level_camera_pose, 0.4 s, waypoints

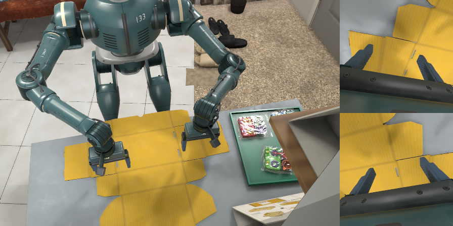R -210 1011 553, 5 100 1, -98 5 -21, 101. L 96 998 635, -5 100 0, -98 -5 -20, 100. Base. Camera 1824, -1 79 62, 100 1 0
R448753388505600501402505479101 L524749409495600500402495480100 B500500500

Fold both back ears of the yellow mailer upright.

R445759383505600501402505479101 L519758398494600499402494480101
